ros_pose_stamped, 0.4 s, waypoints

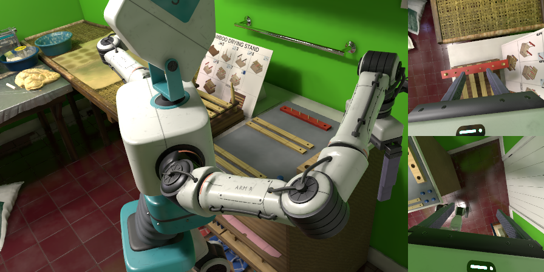R 439 -301 319, 0 0 -100, 0 -100 0, 128. L 173 713 226, -11 22 -97, 91 41 -1, 63. Base. Camera 1 -882 923, 13 82 -56, 96 -24 -13
right_pose: {position: {x: 0.4386, y: -0.3006, z: 0.3186}, orientation: {x: -1.000, y: 0.001, z: 0.000, w: 0.000}}
right_gripper: {position: 0.1280}
left_pose: {position: {x: 0.1730, y: 0.7131, z: 0.2258}, orientation: {x: -0.540, y: -0.832, z: -0.064, w: 0.106}}
left_gripper: {position: 0.0628}
base: {forward: 0.0000, left: 0.0000, turn_left: 0.000}

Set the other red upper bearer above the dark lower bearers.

right_pose: {position: {x: 0.4389, y: -0.3006, z: 0.3186}, orientation: {x: -1.000, y: 0.001, z: 0.000, w: 0.000}}
left_pose: {position: {x: 0.3011, y: 0.6304, z: 0.1986}, orientation: {x: -0.704, y: -0.704, z: -0.048, w: 0.082}}
left_gripper: {position: 0.0668}
